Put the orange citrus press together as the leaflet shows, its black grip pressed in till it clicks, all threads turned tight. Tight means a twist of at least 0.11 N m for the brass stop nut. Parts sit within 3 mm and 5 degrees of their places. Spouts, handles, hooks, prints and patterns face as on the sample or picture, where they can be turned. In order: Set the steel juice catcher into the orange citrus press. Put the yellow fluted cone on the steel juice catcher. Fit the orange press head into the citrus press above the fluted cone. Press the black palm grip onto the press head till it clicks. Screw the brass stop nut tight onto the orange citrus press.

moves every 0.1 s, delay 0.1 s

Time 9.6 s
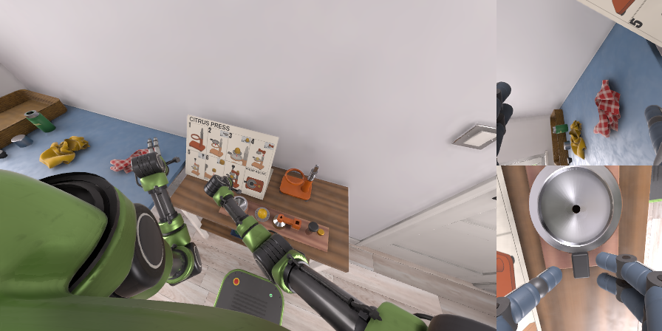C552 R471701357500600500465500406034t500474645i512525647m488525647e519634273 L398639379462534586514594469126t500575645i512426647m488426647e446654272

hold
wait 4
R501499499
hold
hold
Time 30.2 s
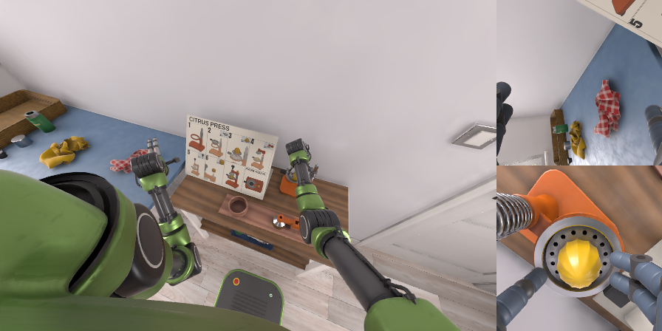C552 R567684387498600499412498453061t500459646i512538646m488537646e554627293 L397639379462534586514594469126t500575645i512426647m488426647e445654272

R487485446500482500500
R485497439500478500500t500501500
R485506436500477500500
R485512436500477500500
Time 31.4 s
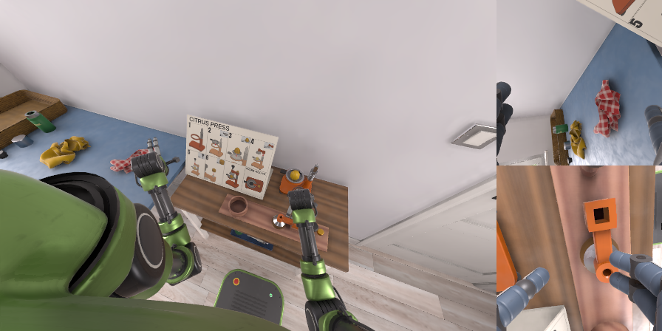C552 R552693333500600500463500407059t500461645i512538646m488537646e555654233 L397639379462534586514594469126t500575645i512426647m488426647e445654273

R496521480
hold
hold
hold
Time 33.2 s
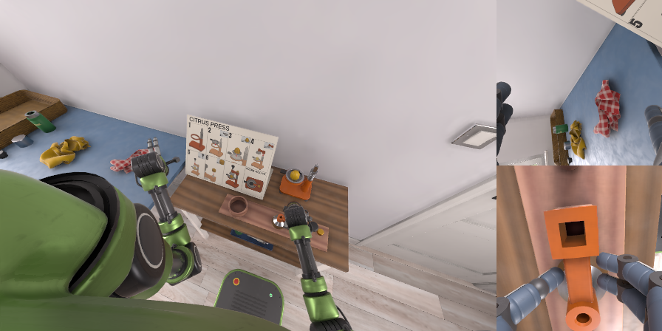C552 R551708328500600501465500406030t500477644i512524646m488524646e555655225 L397639379462534586514594469126t500575645i512426647m488426647e445654273

Rt500502501i500497501m500497501
Rt500502501i500497501m500497501
Ri500496500
Rt500504500i500495500m500495500
Rt500504500i500495500m500495500
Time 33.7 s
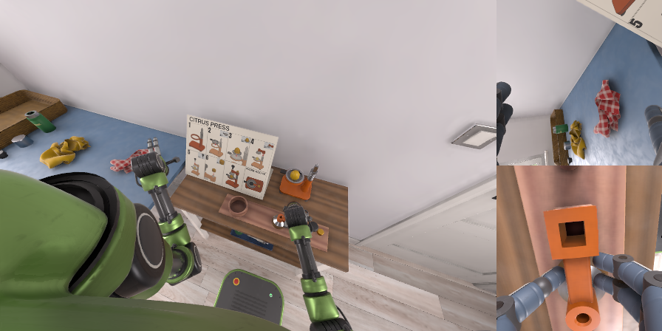C552 R551708328500600501465500406025t500479645i512521647m488521647e555655225 L397639379462534586514594469126t500575645i512426647m488426647e445654273

Rt500504500i500495500m500495500
Rt500499500i500495500m500495500
Rt500506498i500495498m500495498
Rt500518492i500486494m500486494
Rt500530485i500479490m500479490
R501495500t500532482i500477489m500477489
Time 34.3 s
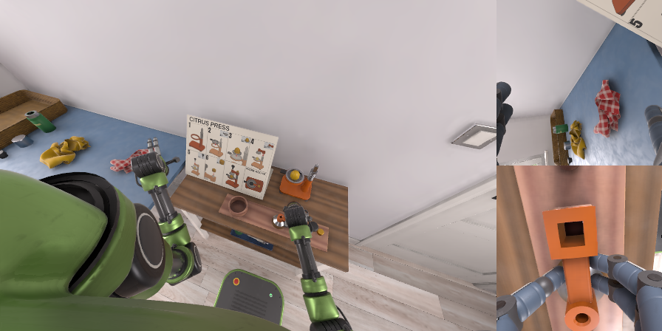C552 R551708328500600500465500406019t500481645i512517646m488517646e555655225 L397639379462534586514594469126t500575645i512426647m488426647e445654273

R501487500t500530484
R501475501m500476489
R502461503
R504450507
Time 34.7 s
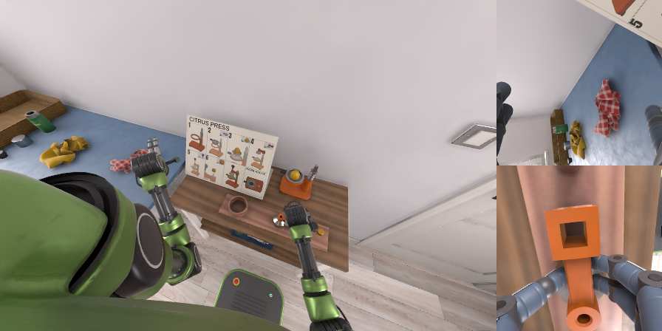C552 R551704328500600500465500406017t500482644i512517646m488517646e555655226 L397639379462534586514594469126t500575645i512426647m488426647e445654273

R506443511
R508441517499500500500
R511440523
R514441529
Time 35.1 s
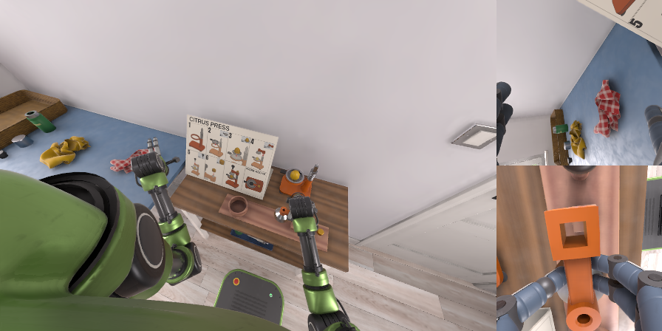C552 R553687332500600500465500406017t500482644i512517646m488517646e555654234 L397639379462534586514594469126t500575645i512426647m488426647e445654273

R516442533499500501500
R517444536
R518445537499500501500
R519446539499500500500
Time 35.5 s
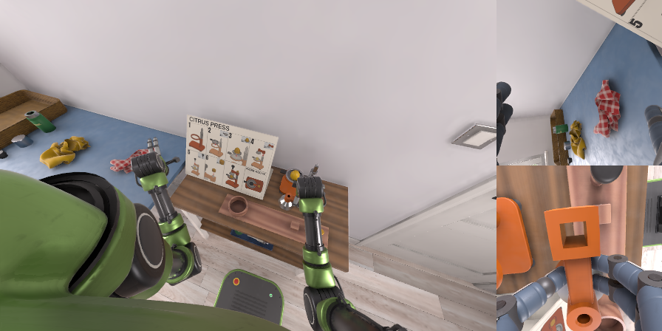C552 R557671341499600499465499406017t500482644i512517646m488517646e554653247 L397639379462534586514594469126t500575645i512426647m488426647e445654273

R519447540499500500500
R520451543
R522457547
R524467552
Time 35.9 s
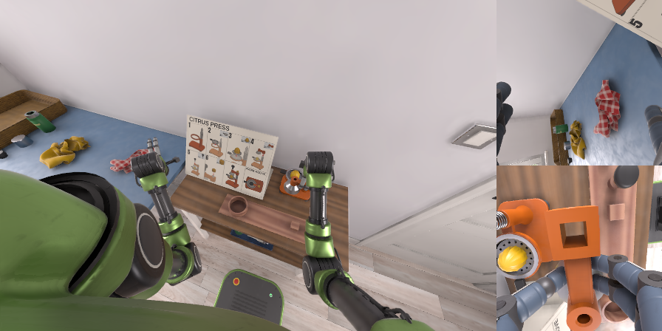C552 R563655354499600498465497406017t500482644i512517646m488517646e556646266 L397639379462534586514594469126t500575645i512426647m488426647e445654273

R526478556500500500500
R527487558
R526493556
R522499547
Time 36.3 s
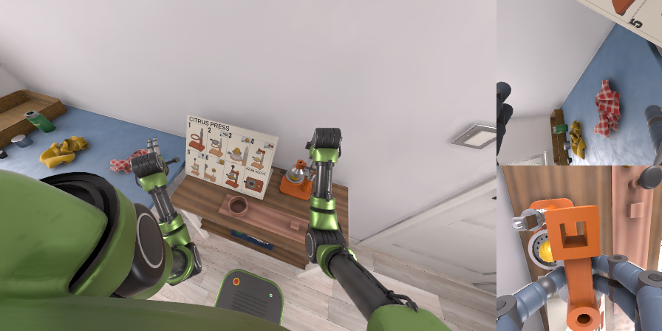C552 R571647374499600497465496406017t500482644i512517646m488517646e560633287 L397639379462534586514594469126t500575645i512426647m488426647e445654272

R516506533
R509509518
R504507507
hold
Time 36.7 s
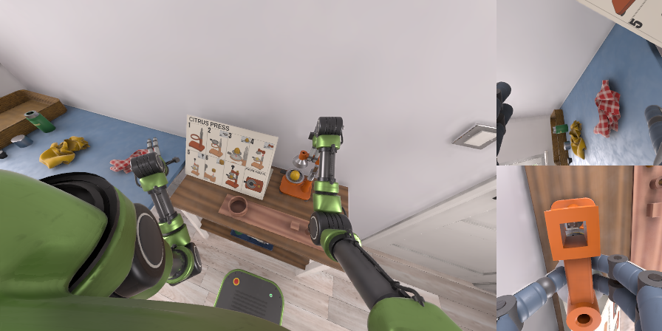C552 R576648384499600497465496406017t500482644i512517646m488517646e562629291 L397639378462534586514594469126t500575645i512426647m488426647e445654272

hold
hold
hold
hold
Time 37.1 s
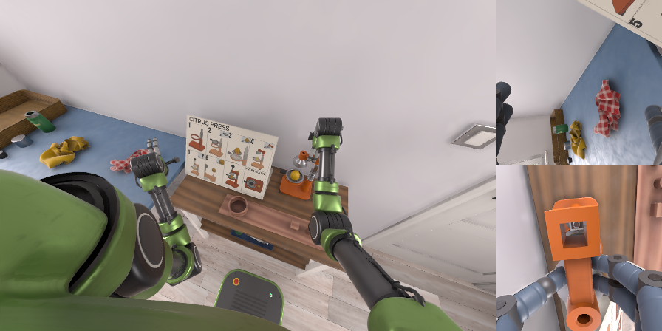C552 R577649385499600497465497406017t500483644i512517646m488517646e562629292 L397639379462534586514594469126t500575645i512426647m488426647e445654272

R500500498500500501500
hold
R500501497499500502500
R500502497
R501504497
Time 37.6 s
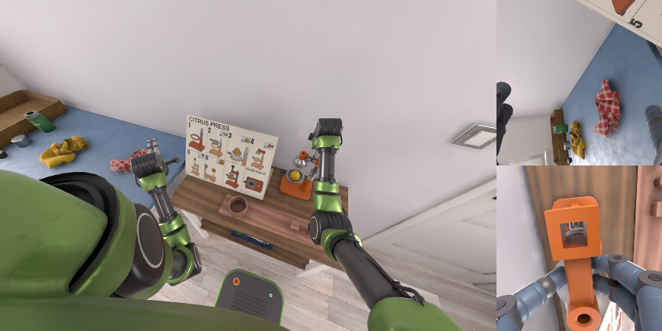C552 R576650385498600497465497406017t500483644i512517646m488517646e562629291 L397639379462534586514594469126t500575645i512426647m488426647e445654272

R501505498t500528486i500476489
R501505498
R500505498
R500505498
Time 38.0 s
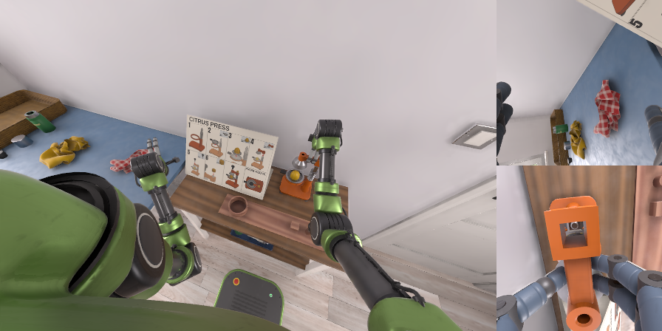C552 R576652385497600496465495407017t500482644i512516646m488517646e562629291 L397639379462534586514594469126t500575645i512426647m488426647e445654272

R500506498
R500506498
R500506498
R501505499
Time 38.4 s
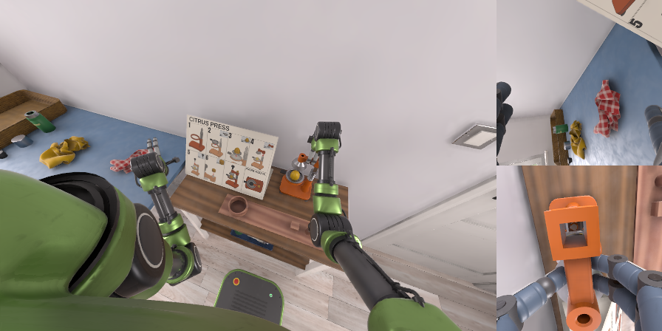C552 R576654385497600496465495407017t500482644i512516646m488517646e562630290 L397639379462534586514594469126t500575645i512426647m488426647e445654272

R501505499
R501505499
R500506498
R500506498
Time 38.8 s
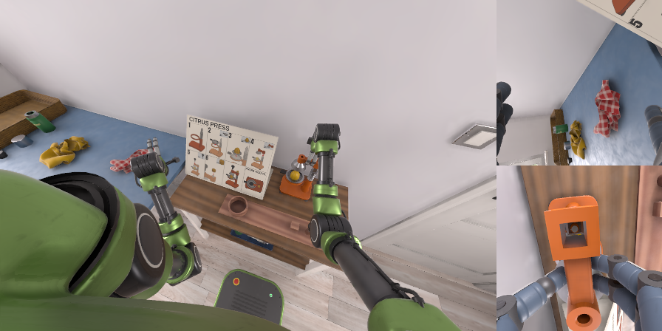C552 R576656385497600496465495407017t500482644i512516646m488517646e562630290 L397639379462534586514594469126t500575645i512426647m488426647e445654272

R500506498
R501506498
R501506498
R501506498
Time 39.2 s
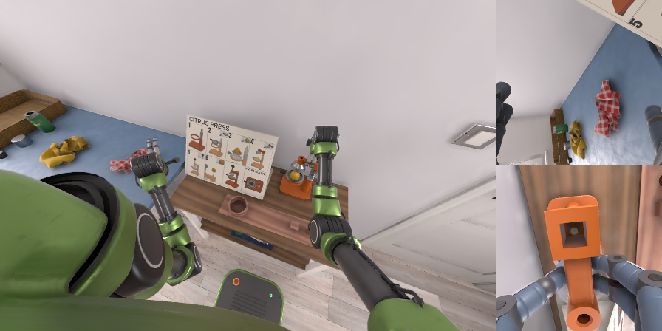C552 R576659385497600496465495407017t500482644i512516646m488517646e562631289 L397639379462534586514594469126t500575645i512426647m488426647e445654272

R500505499
R500505499
R500505499
R500505498
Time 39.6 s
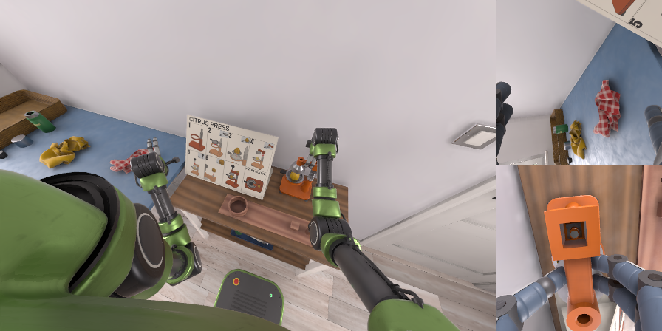C552 R576662385497600496465495407017t500482644i512516646m488517646e562632288 L397639379462534586514594469126t500575645i512426647m488426647e445654272

R500505498
R501506498
R501506499
R501506499
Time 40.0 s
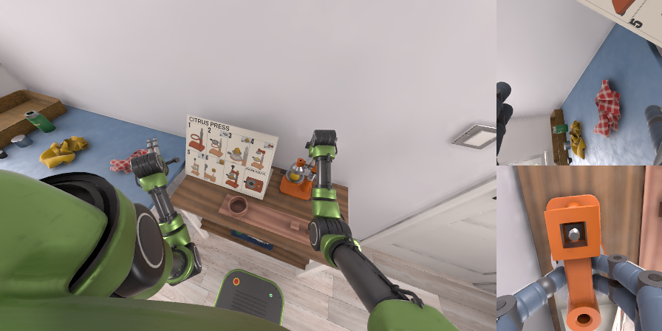C552 R576664385497600496465496406017t500482644i512516646m488517646e562632288 L397639379462534586514594469126t500575645i512426647m488426647e445654272

R500505498
R500504498
R500503498
R501502499m500475488
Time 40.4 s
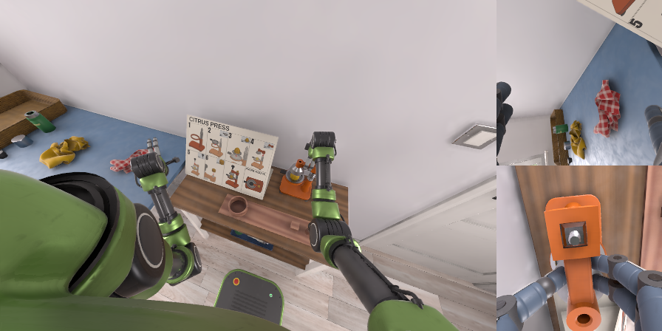C552 R576666385497600496465495407017t500482644i512516646m488517646e562632287 L397639379462534586514594469126t500575645i512426647m488426647e445654272

R501501499
R501501498
hold
R500501498
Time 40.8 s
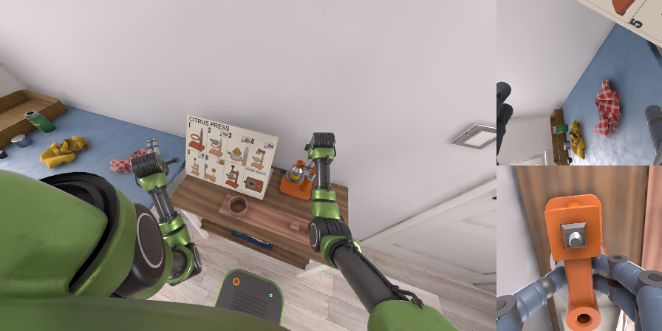C552 R576667385497600496465496407017t500482644i512517646m488517646e562633287 L397639379462534586514594469126t500575645i512426647m488426647e445654272

hold
hold
R501499499
hold
hold
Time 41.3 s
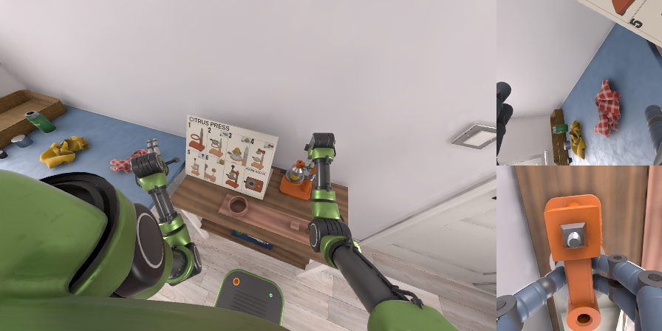C552 R576667385497600496465496406017t500482644i512517646m488517646e562633287 L397639379462534586514594469126t500575645i512426647m488426647e445654273

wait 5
Rt500526487i500477489m500476488
Rt500513495i500488495m500488495
Rt500499500i500500501m500500501
Rt500498500i500501500m500502500
Rt500497500i500503500m500503500
Rt500497500i500503499m500503499
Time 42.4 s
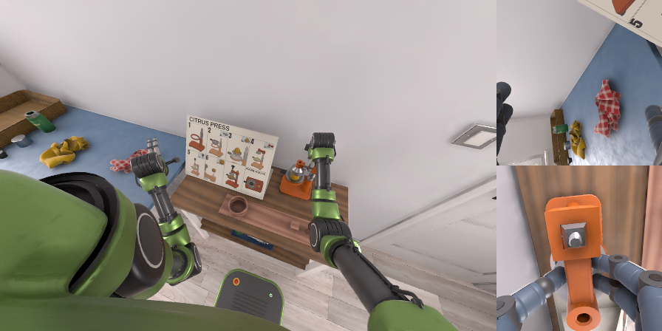C552 R576667385497600496465496407022t500480644i512518647m488519647e562633287 L397639379462534586514594469126t500575645i512426647m488426647e445654272

Rt500491501i500510500m500510500
Rt500482501i500518500m500517500
Rt500485501m500516500
Ri500511500
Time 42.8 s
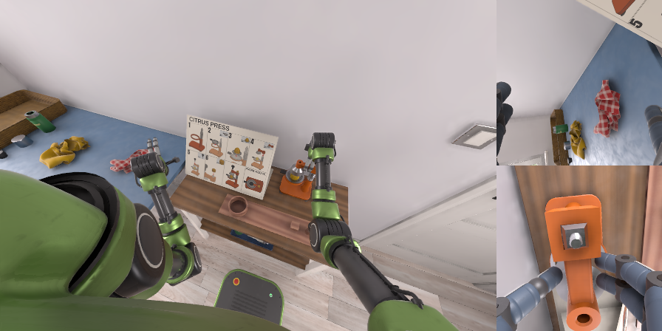C552 R576667385497600496465496407038t500472645i512527646m488527647e562633287 L397639379462534586514594469126t500575645i512426647m488426647e445654272

hold
hold
Rt500499500
R500495498
R500488498
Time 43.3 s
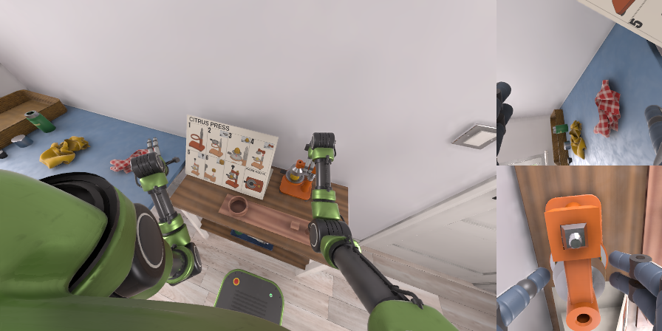C552 R576667385497600496465496407058t500462645i512537646m488537646e562633287 L397639379462534586514594469126t500575645i512426647m488426647e445654272

R500475496
R500461492
R501459479500502500500
R502466461501504500500
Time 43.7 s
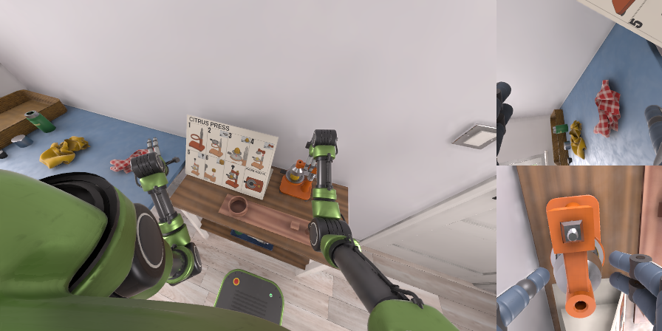C552 R576661384497600496465496407059t500462645i512537646m488537646e562632288 L397639379462534586514594469126t500575645i512426647m488426647e445654272

R503484445500507500500
R503500437500508499500
R503515435500509499500
R502526437500510499500
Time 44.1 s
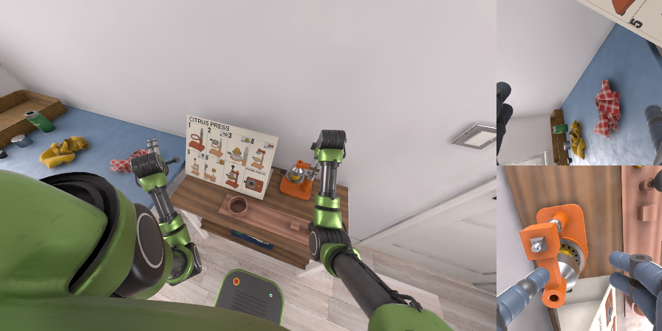C552 R577653371497600498459497409059t500462645i512537646m488537646e562638280 L397639379462534586514594469126t500575645i512426647m488426647e445654272

R502533439500510499500
R502537441500510499500
R502538442500509499500
R502539442501509499500
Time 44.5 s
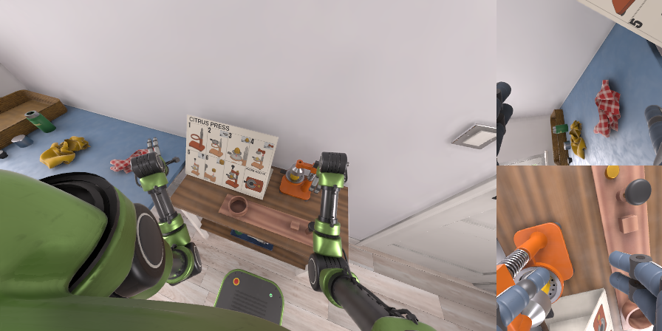C552 R577662352498600499450498414059t500462645i512537646m488537646e560648262 L397639379462534586514594469126t500575645i512426647m488426647e445654273

R502539442501509499500
R503539442501510499500
R502540446500509499500
R502541450500508499500
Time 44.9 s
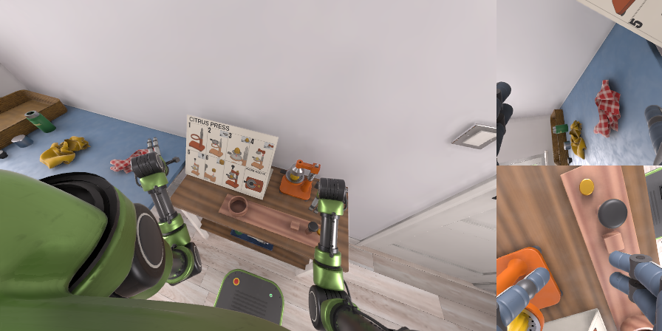C552 R578675334499600500441500419059t500462645i512537646m488537646e557654241 L397639379462534586514594469126t500575645i512426647m488426647e445654273

R501538460
R502532471500503500500
R501523482
hold
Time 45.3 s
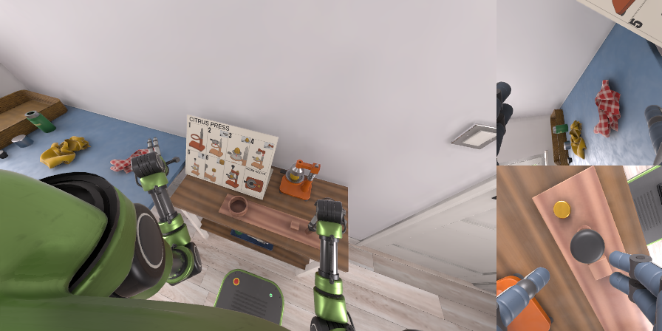C552 R579687321500600500436500423059t500462645i512537646m488537646e555655225 L397639379462534586514594469126t500575645i512426647m488426647e445654273

hold
hold
hold
R500501499 L500499498
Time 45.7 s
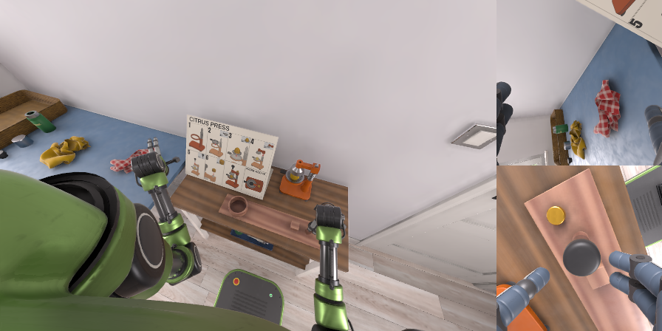C552 R579691318500600500435500424059t500462645i512537646m488537646e554654222 L397639379462534586514594469126t500575645i512426647m488426647e445654273

R500508498
R499516497
R499522497
R499523498
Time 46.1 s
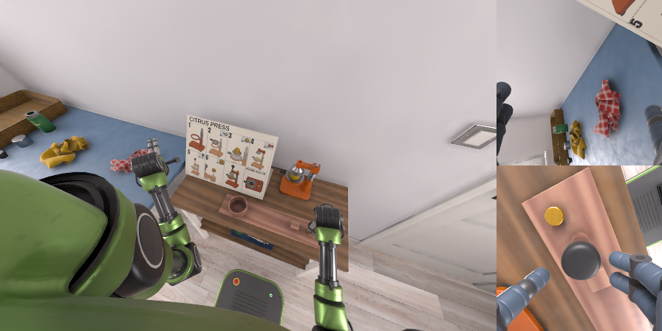C552 R578694318500600500435500424059t500462645i512537646m488537646e554654221 L397639379462534586514594469126t500575645i512426647m488426647e445654273

R500517499
hold
hold
hold
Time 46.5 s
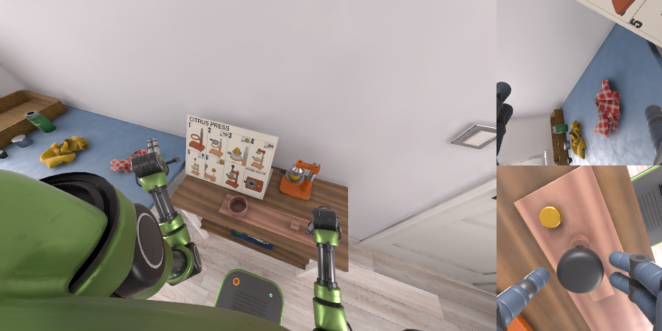C552 R578699318500600500435500424059t500462645i512537646m488537646e554654220 L397639379462534586514594469126t500575645i512426647m488426647e445654273

hold
Rt500504500i500496500m500496500
Rt500505500i500495500m500495500
Rt500505500
Rt500505500i500495500m500495500
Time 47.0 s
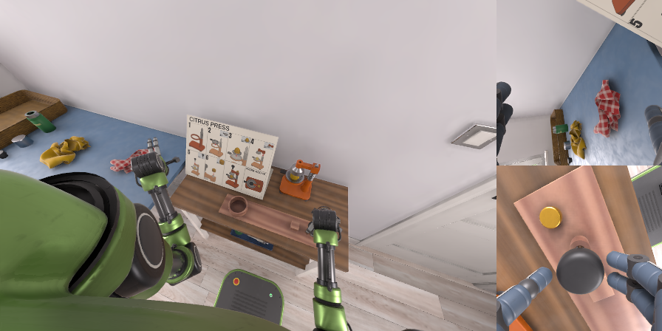C552 R578699318500600500435500424051t500466645i512533646m488534646e554654220 L397639379462534586514594469126t500575645i512426647m488426647e445654273

Rt500505500i500495500m500495500
Rt500505500i500495500m500495500
Rt500505500i500495500m500495500
Rt500505500i500495500m500495500
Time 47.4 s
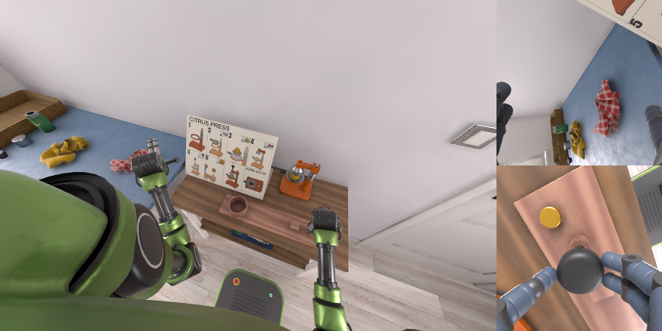C552 R578699318500600500435500424042t500470646i512529646m488529646e554654220 L397639379462534586514594469126t500575645i512426647m488426647e445654273

Rt500501500i500495500m500495500
Rt500506498i500496499m500496499
Rt500519493i500487496m500487496
Rt500531487i500479493m500479493
R500498499t500532485i500476491m500475491
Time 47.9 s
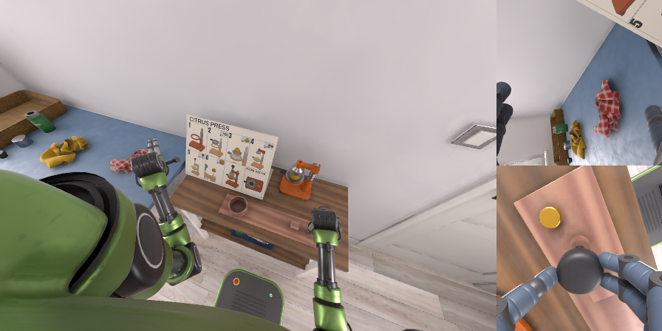C552 R578699318500600500435500424037t500473645i512526646m488527646e554654220 L397639379462534586514594469126t500575645i512426647m488426647e445654273

R500492499t500531486i500475491m500474491
R500482499t500530487i500474491
R500468499
R500456501
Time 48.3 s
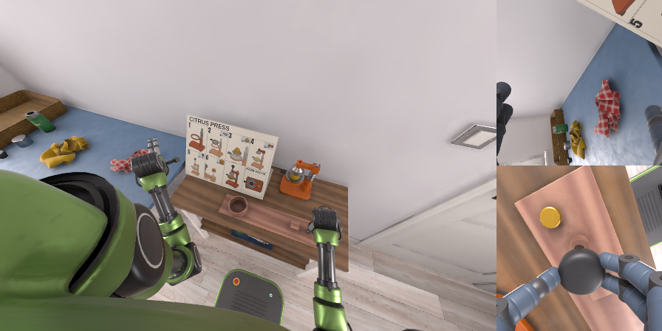C552 R578697318500600500435500424035t500475644i512526646m488527646e554654220 L397639379462534586514594469126t500575645i512426647m488426647e445654273

R500448504
R499445510
R497444518
R495444528
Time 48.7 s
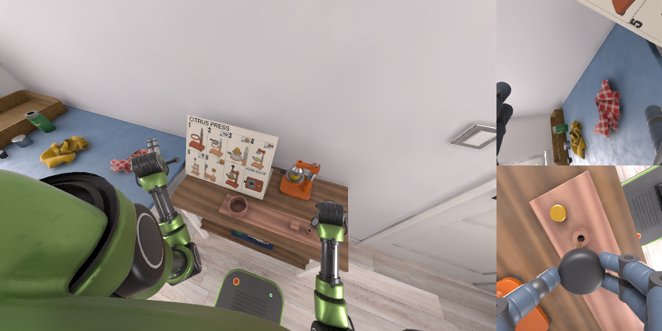C552 R578682319500600500435500424035t500475644i512526646m488527646e555655225 L397639379462534586514594469126t500575645i512426647m488426647e445654273

R493447537
R491450543
R491452547
R491453548
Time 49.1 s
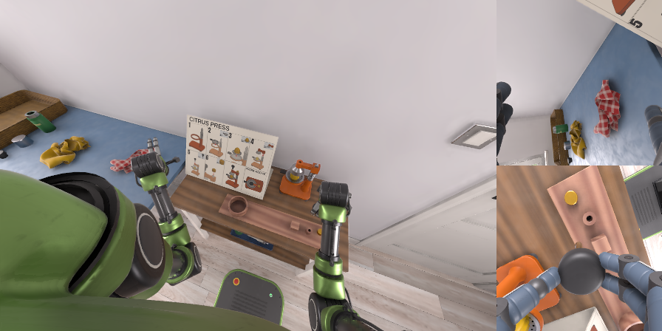C552 R576666330500600500435500424035t500475644i512526646m488527646e557653242 L397639379462534586514594469126t500575645i512426647m488426647e445654273

R491453548
R491453548
R491453549
R491454550500500501500
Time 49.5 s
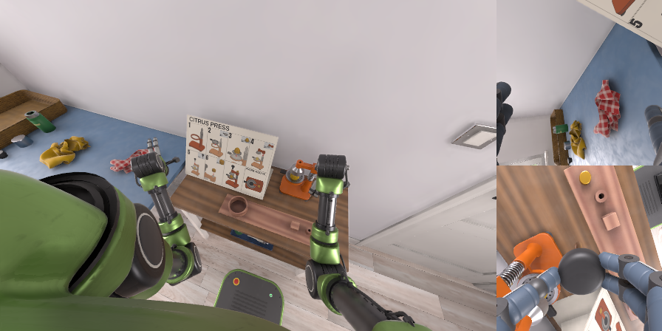C552 R573649347500600500435500424035t500475644i512526646m488527646e557645268 L397639379462534586514594469126t500575645i512426647m488426647e445654273

R491458552
R491463555
R492472559
R492481561
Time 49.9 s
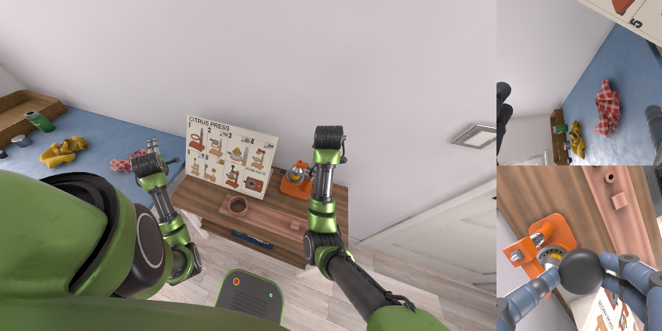C552 R570638362499600499435499424035t500475644i512526646m488527646e557637283 L397639379462534586514594469126t500575645i512426647m488426647e445654272

R493489561
R495496557
R497504543
R498511527t500529488i500474490m500474490
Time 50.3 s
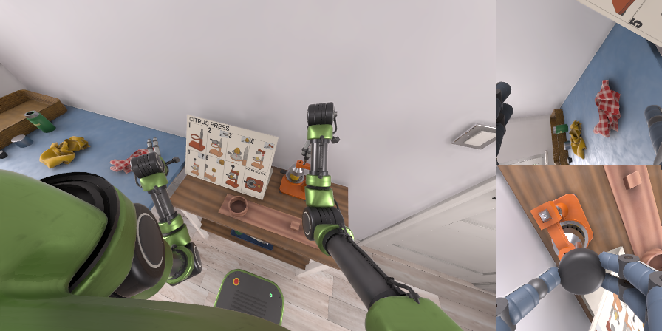C552 R568633382499600499435498424035t500475644i512526646m488527646e556624296 L397639379462534586514594469126t500575645i512426647m488426647e445654272

R499511512
hold
hold
R501501498
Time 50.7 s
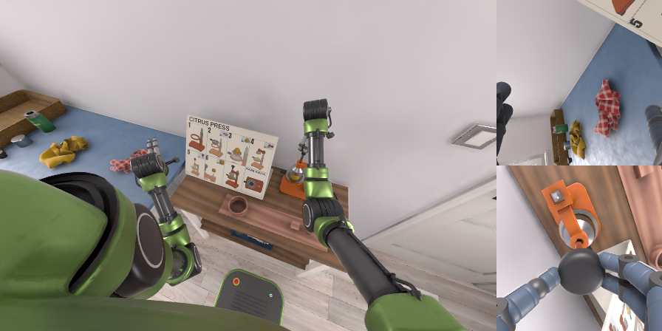C552 R567636389499600499435499424035t500475644i512526646m488527646e556621299 L397639378462534586514594469126t500575645i512426647m488426647e445654272

hold
R501500499
R501500499
R501502500499500501500
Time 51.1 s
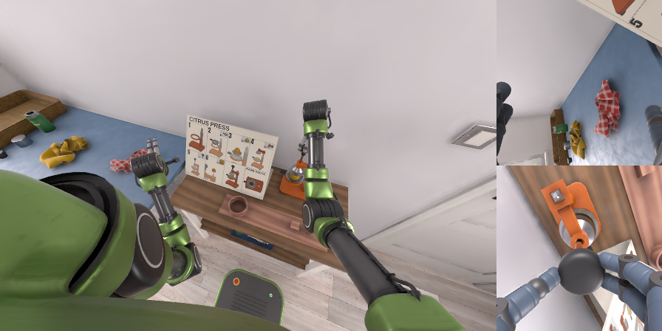C552 R567636389499600499435499424035t500475644i512526646m488527646e556621299 L397639379462534586514594469126t500575645i512426647m488426647e445654272

R501504500498500502500
R501505499
R501506499
R501507498
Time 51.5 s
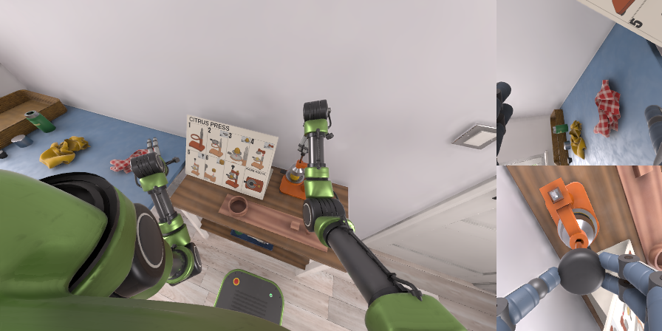C552 R567637389497600498435497424035t500475644i512526646m488527646e556620300 L397639379462534586514594469126t500575645i512426647m488426647e445654272

R501507498
R501507498
R501507498
R501507498
